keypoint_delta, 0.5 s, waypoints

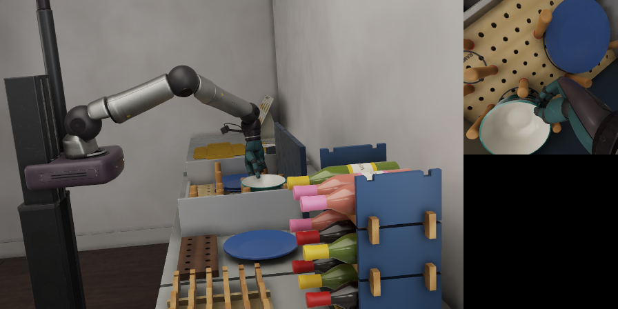R 58 428 1732, 22 70 -68, -18 72 67, 1, tips 15 38 124, 23 53 125, 6 53 125, -10 43 56, -22 42 51. Base. Camera 556, -2 19 98, 100 8 0

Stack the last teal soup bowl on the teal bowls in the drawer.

R499491504502490491497510510t500493499i501508500m500510499r500499502l500499502
